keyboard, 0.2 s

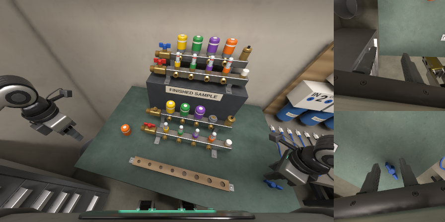R 388 462 92, 0 100 1, 77 -1 64, 39. L -352 378 201, 0 100 0, 91 0 -42, 51. Base. Head 0 50. Camera 1331, 0 77 64, 100 0 0

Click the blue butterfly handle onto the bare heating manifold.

R> d17 f15 s22 k1 q13 x3
